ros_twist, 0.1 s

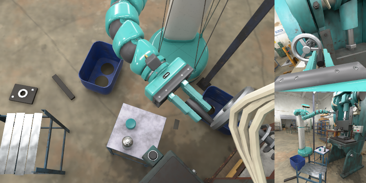R 906 -265 1406, 72 70 1, 70 -71 -7, 23. Camera 1046 -423 1891, -36 4 -93, 0 100 4

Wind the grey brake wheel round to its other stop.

twist: {linear: {x: -0.029, y: 0.030, z: -0.060}, angular: {x: 1.09, y: 1.12, z: 0.01}}
gripper: {position: 0.000}
